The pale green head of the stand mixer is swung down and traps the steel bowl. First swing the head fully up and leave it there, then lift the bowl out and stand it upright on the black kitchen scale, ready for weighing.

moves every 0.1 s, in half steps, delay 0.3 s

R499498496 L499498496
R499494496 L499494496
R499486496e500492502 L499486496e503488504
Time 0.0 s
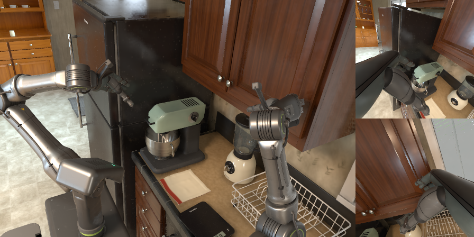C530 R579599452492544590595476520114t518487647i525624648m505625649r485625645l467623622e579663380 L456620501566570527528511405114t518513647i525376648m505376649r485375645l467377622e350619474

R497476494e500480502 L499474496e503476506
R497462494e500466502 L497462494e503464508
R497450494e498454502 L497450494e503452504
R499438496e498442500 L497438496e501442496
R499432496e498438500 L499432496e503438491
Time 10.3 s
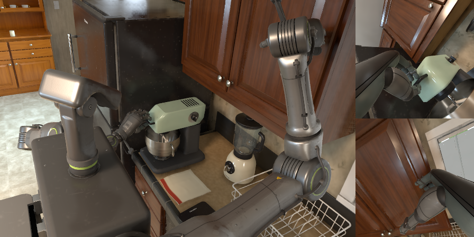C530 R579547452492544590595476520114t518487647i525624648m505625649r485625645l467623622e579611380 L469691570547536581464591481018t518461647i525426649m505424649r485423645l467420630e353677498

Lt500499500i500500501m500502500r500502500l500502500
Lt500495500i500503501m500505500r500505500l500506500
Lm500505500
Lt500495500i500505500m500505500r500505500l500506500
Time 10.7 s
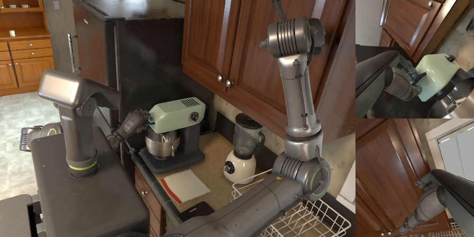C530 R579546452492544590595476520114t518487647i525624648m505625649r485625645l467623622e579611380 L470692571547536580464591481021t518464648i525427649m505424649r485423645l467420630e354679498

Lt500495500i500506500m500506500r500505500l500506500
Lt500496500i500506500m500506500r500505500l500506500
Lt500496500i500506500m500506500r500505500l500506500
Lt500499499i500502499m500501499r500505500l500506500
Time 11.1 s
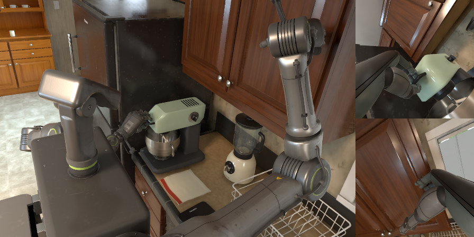C530 R579547452492544590595476520114t518487647i525624648m505625649r485625645l467623622e579611380 L470692571547536580464591481010t518459648i525431649m505430649r485429645l467427630e354679498

Lt501488495i500506497m500504497r500507500l500505500
Lt502476490i499511495m500507496
L499494496t503468486i499515493m501510495
L499484496t503470487r501505498
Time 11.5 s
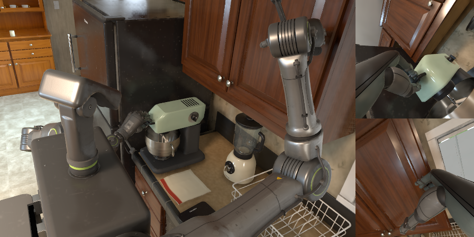C530 R579547452492544590595476520114t518487647i525624648m505625649r485625645l467623622e579611380 L470692571547536580464591481004t518457648i525437649m505433650r485435645l467435630e355679498

L502468498i499513494r501506497
L508446501498500500500i498512495m500509496
L515424504498500502500i498511495r501504498
L524404508497500505500t502469486i499510496
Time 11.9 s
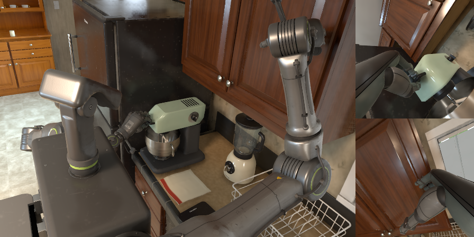C530 R579547452492544590595476520114t518487647i525624648m505625649r485625645l467623622e579611380 L471692572547536581464591480000t519454647i525440648m505434649r485438645l467437630e355679499

L530390511497500505500
L539386516497500505500
L546388519497500505500
L550392522497500505500
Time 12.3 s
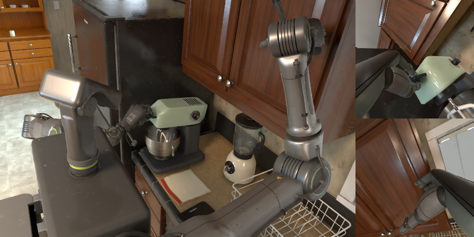C530 R579547452492544590595476520114t518487647i525624648m505625649r485625645l467623622e579611379 L473681573547538580462590479000t519455647i525441648m505435649r485439644l467437630e355667506

L555396525497500505500
L561400528497500505500
L566404532497500505500
L568410533497500505500
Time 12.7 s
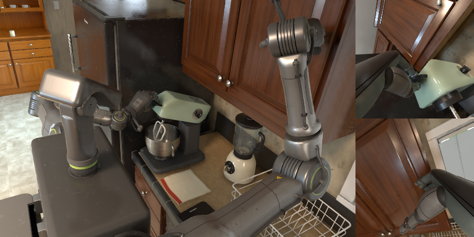C530 R579547453492544590595476520114t518487647i525624648m505625649r485625645l467623622e579611380 L480666577546540579460589478000t518454647i525441648m505435649r485438645l467437630e361645518

L568418533497500505500
L561432528i499508496m500507496r501506497
L553446524498500502500
L539460516498500500500
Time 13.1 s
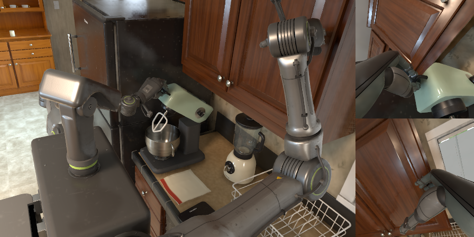C530 R579547452492544590595476520114t518487647i525624648m505625649r485625645l467623622e579611379 L492650584544544578456587476000t518454647i525442647m505436649r485437645l467437630e370637524

L530468511498500500500i499511495
L523474506
L519476503m501508496l501501500
L512482500
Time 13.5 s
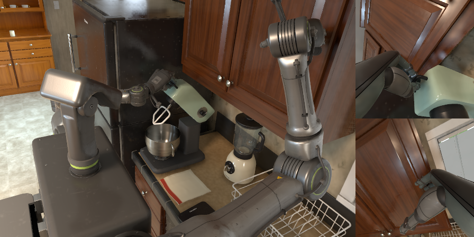C530 R579547453492544590595476520114t518487647i525624648m505625649r485625645l467623622e579610379 L500643588542546578454585475000t518454647i525442647m505436649r485436645l467437630e379644528

hold
Lt504470487m500507497l500501500
hold
L499490492
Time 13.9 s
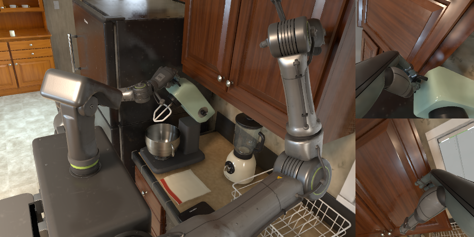C530 R579547453492544590595476520114t518487647i525624648m505625649r485625645l467623622e579610379 L504640590542546578454585474000t518454647i526443647m505436648r485436645l467438630e383648530

hold
L499494494500502500500t502484495i499505498m500503499r500503499
Lt500499500i500499500m500499500r500499500
L499496494498500500500t500501500l500499500
Li500499500
